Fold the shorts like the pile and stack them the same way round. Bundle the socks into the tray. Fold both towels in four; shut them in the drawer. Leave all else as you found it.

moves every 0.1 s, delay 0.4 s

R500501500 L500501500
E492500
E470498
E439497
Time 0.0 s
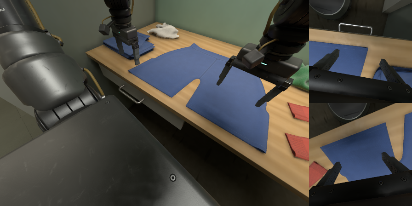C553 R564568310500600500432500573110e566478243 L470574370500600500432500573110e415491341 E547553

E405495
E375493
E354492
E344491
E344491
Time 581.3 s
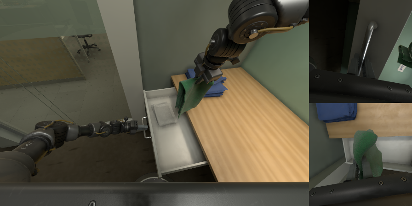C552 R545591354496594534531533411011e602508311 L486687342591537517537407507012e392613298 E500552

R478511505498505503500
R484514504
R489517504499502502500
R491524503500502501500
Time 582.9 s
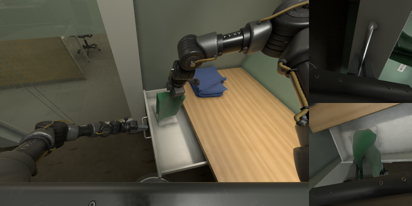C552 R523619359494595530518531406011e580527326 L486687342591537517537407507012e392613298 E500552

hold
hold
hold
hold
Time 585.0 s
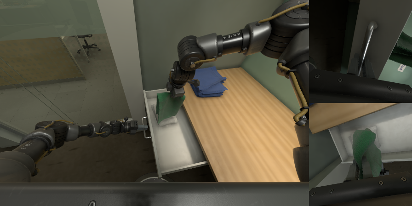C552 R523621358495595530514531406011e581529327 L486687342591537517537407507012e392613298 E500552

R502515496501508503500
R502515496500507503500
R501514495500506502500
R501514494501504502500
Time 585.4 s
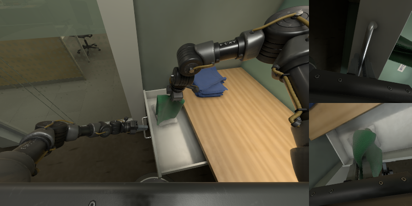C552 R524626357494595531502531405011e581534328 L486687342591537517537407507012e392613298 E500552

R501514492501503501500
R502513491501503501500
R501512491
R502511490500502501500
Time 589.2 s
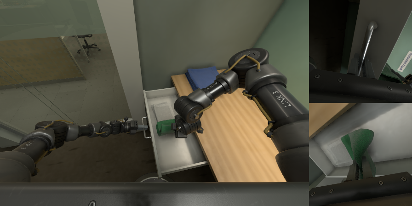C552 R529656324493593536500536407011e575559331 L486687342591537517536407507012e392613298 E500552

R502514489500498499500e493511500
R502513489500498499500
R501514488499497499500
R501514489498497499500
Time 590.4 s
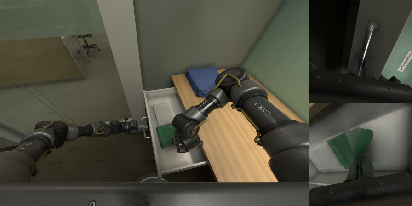C552 R531672310494594532510533406011e572576329 L486687342591537517537407507012e392613298 E500552

R502514490499497499500e505517493
R501514490499498499500
R500514491499498499500
R500512492498498499500
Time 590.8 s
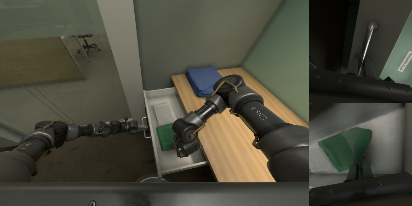C552 R531678306494595530513530406011e574584326 L486687342591537517537407507012e392613298 E500552

R501509494
hold
R500503499500499500500
hold
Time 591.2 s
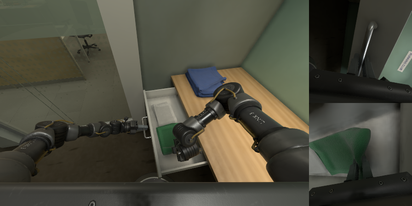C552 R532683302495596528516529406011e575589324 L486687342591537517537407507012e392613298 E500552

hold
hold
R500501498499500500500
R500502497
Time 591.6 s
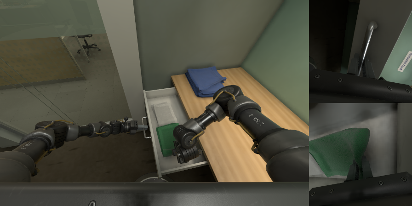C552 R532685301495596527518528406011e576590323 L486687342591537517537407507012e392613298 E500552

R501502494498500499500
R502502493498499499500
R501502494498499499500
R501502496498500500500
hold
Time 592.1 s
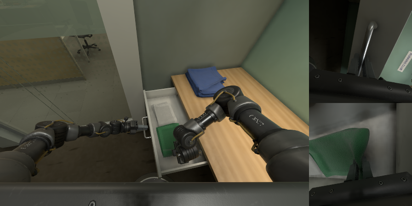C552 R532685300495596526517527405011e575591323 L486687342591537517537407507012e392613298 E500552

hold
hold
R501500498499500499510
R501498496499500499530
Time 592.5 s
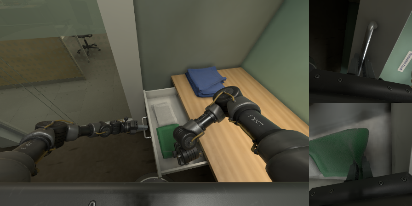C552 R533685298495597524518524405011e576591323 L486687342591537517537407507012e392613298 E500552

R501494495498500500500
R501491495498499500526
R501490497497500499500
R500489498
R500488499498500499500
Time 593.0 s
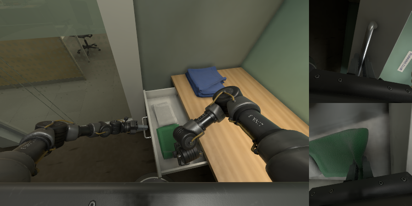C552 R533684297496597523518523404027e575591323 L486687342591537517537407507012e392613298 E500552

R500488500498500499500
R500489500497500500500
R500488501497500500500
R500489500497500499500
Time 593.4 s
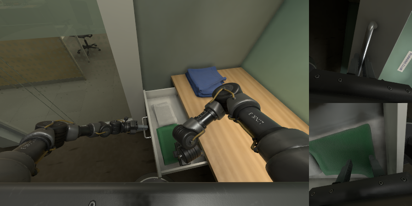C552 R533680296496598520518520404046e573586325 L486687342591537517536407507012e392613298 E500552

R500489500497500499503
R500490500
R500490501498500500500
R500490502
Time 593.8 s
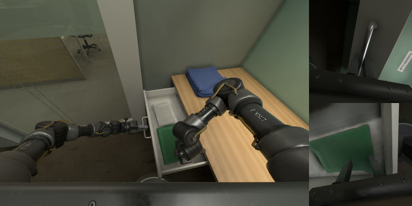C552 R533674296497599516518516403046e572581327 L486687342591537517536407507012e392613298 E500552

R500490503499500500500
R500491504499500500500
R500491505498500499500
R500492506
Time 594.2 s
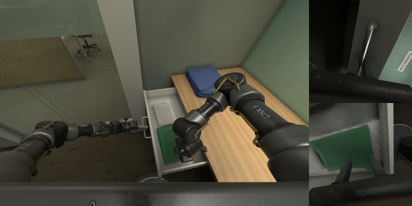C552 R533670296498599513518513403049e573577328 L486687342591537517536407507012e392613298 E500552

R500491507499500500500e504485503
R500492508499500500500
R501492509499500500500
R500492510498500500500
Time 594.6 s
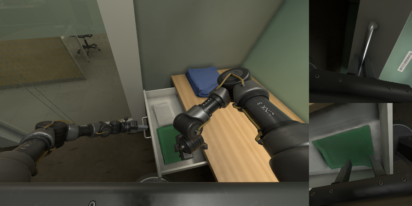C552 R533666297498599511518511402049e574572329 L486687342591537517536407507012e392613298 E500552

R500492511
R500492512499500500500
R501493512499500500500
R501493513499500499500
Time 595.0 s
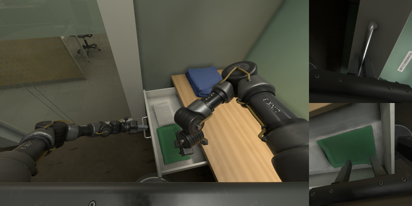C552 R533662300498599510518510402049e577567330 L486687342591537517536407507012e392613298 E500552

R501494513499500499500
R500495511499500500500
R500497508
R500499504
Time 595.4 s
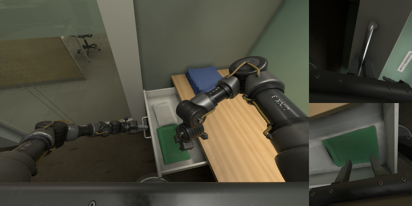C552 R533658305498600508518508402049e580562330 L486687342591537517536407507012e392613298 E500552

hold
hold
R502497502500499500503 L503501501
R504492504500498500507 L507501502
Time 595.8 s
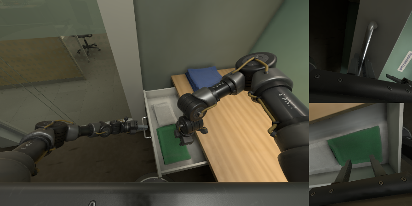C552 R534656309499600507518507402049e582560330 L486687342591537517536407507012e391613298 E500552

R507485507501497500500 L514501503
R509481509501496500509 L519501504
R511480510501495500500 L520501504
R511481510501495499504 L520501504
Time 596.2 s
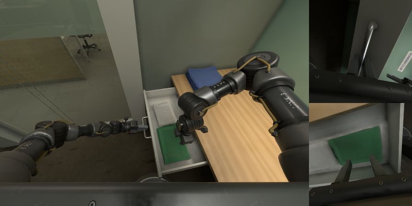C552 R534654310499600507519507402051e584558329 L487687342591537517536407507012e392613298 E500552

R512481509502495499500 L520501504
R512481509502495500503 L520501504
R513482510501496500500e518479492 L519501504
R513483510501496500504 L520501504
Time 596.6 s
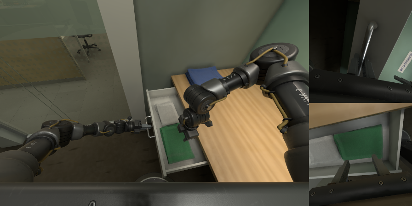C552 R538646314498600509526509404064e589550328 L494687343591537517536407507012e397615300 E500552

R513484510501495499500 L520501504
R514485509501495499504 L520501504
R515486509501495500500 L519501504
R515487508501495500504 L519501504
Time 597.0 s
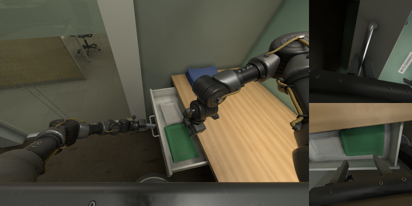C552 R543637318498599511532511406071e596542325 L501686345591537517536407507012e403616302 E500552

R516489508501495500500 L520501504
R516491508501496499504 L520501504e519500503
R516491508502496499500 L519501504
R516491508502496500503 L519501504
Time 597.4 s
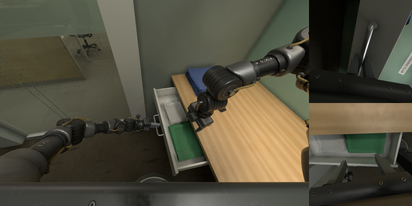C552 R549631321498599512538512409079e605537321 L509686346591537517536407507012e409617303 E500552

R518492507502495500500 L519501504
R519492508502495500504 L520501504
R519493507502496499500 L520501504
R519493508502496499504 L520501504
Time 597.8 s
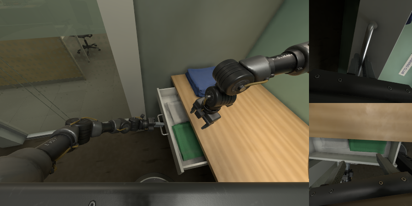C552 R555628324497599514544514411086e612535316 L517687347591537516536407507012e417618304 E500552

R519493508503496499500 L519501504
R520494508503496500503 L519501504
R522494507502496500500 L519501504
R523495507502496499504e518497482 L520501504
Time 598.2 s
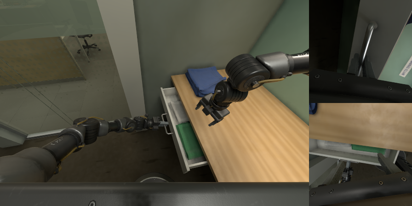C552 R563624327497599517550516415094e620533310 L524687349591537516536407507012e424619305 E500552

R523495508502495499500 L520501504
R522496508502495499504 L520501504
R523496507502496500500 L519501504
R524497507503496500503 L520501504
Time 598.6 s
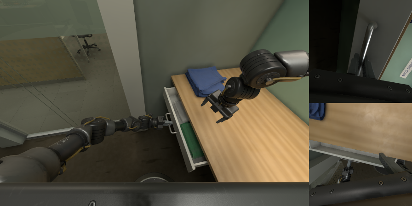C552 R571621330497598520555518419101e629533303 L532687350591537516536407507012e432619305 E500552

R525498507503496499500 L520501504
R524499507502496499500 L520501504
R520499505502497499500 L516501504
R515500503502497500500 L511501503
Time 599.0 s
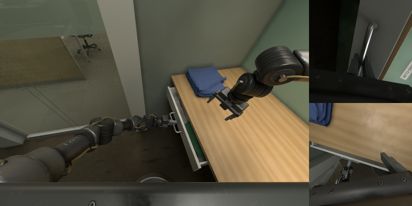C552 R581619333496597523560521423108e637534294 L540687352591537516536407507012e442619305 E500552

R508501502 L506501502
R503501501
hold
hold
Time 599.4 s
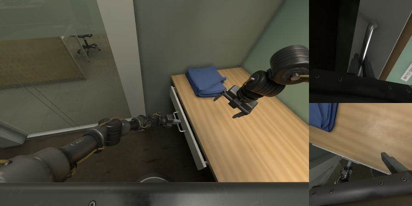C552 R589618335495597525564522427108e642537287 L546687353591537516536407507012e450619303 E500552

hold
hold
L501501500500500501500
L502501500
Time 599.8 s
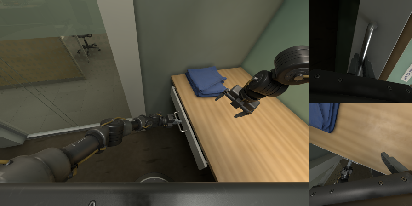C552 R590618335495597526565523427108e643537286 L547687353591537516536407507012e451619303 E500552

L503501500500500503500
L504501501500500503500
L505501501500500504500
L505501501500500503500
L504501501500500503500
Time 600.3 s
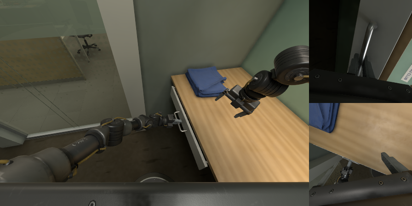C552 R590618335495597526565523427108e643537286 L547687353591539516538408507012e452618304 E500552

L504501501500500503500
L504501501500500504500
L505501501500500504500
L505501501500500504500
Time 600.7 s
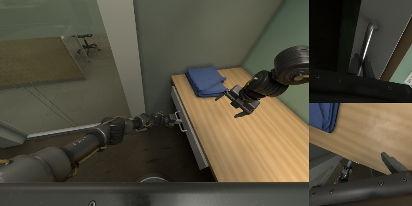C552 R590618335495597526565523427108e643537286 L549688353589542516542409508012e453617304 E500552

L505500501
L504500501500500502500
L505500501
L505500501
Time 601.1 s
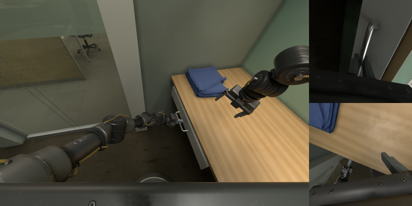C552 R590618335495597526565523427108e643537286 L550688354587547516546412509012e455615305 E500552

L505500501
L505500501
L505500501
L505500501
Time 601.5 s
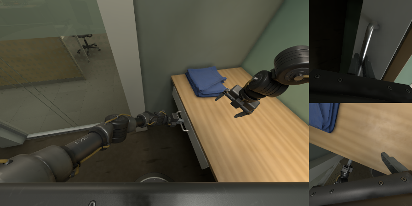C552 R590618335495597526565523427108e643537286 L552688354586548515547412509012e458614305 E500552

L504500501
L504500501
L505500501
L505500502
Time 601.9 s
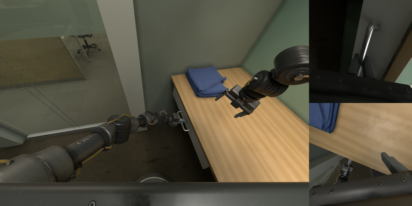C552 R590618335495597526565523427108e643537286 L553688354586548515547412509012e461614304 E500552

L500501500500500500500
L500500500
hold
hold
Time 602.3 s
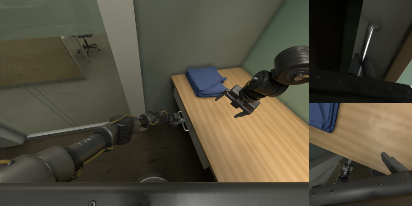C552 R590618335495597526565523427108e643537286 L555688355586548515547412509012e463614304 E500552

hold
hold
L500500501501500500520
hold
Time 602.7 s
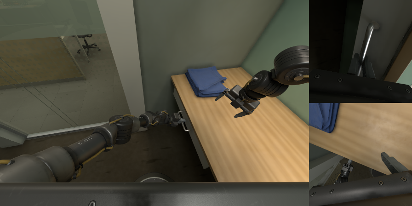C552 R590619335495597526565523427108e643537286 L554688354586548515548413509012e462614304 E500552

L500500501501499500500
hold
hold
hold
L499501499
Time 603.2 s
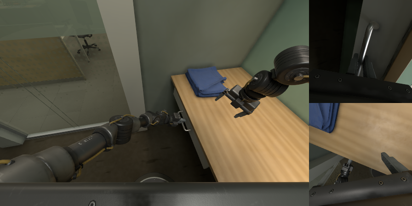C552 R590618335495597526565523427108e643537286 L554688355586548516547412509029e462614304 E500552

L494498498
L488494498
L479490497
L472485495500500500513
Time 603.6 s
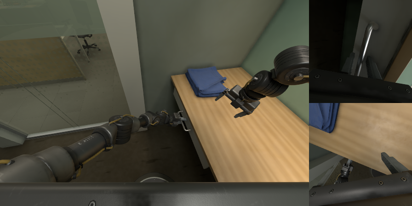C552 R590619335495597526565523427108e643537286 L554688355586548517548412509032e461614304 E500552

L468483494500501501500
L469482494499501503523
L470482496499500504500
L470482496499500505516
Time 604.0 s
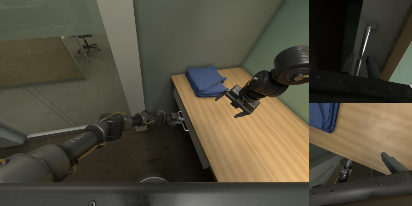C552 R590619335495597526565523427108e642537286 L547684353586549517548413509032e445614309 E500552

L469482497499500505500
L470482497499500505510
L470482497499500505500
L472481496499500505510
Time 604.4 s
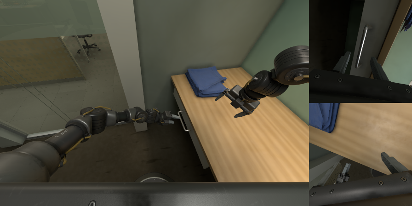C552 R590619335495597526565523427108e642537286 L534676351583553517553415510066e427608314 E500552

L472481495499501507500e474475508
L472480495498501508510e476471509
L472479495498500509500e481470510
L473479494498500510509
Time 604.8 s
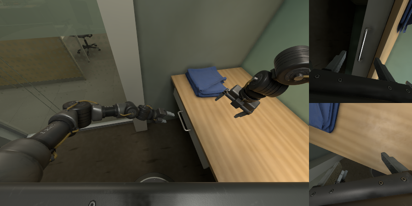C552 R590618335495597526565523427108e643537286 L522668350579559517558420511086e414601316 E500552

L474478494498500511500
L475478495497500511505
L479482496497500509500
L485487497498501507500
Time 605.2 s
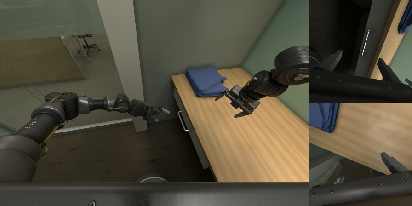C552 R590618335495597526565523427108e643537286 L511659348571569515568428512105e405589320 E500552

L491493498
hold
hold
hold
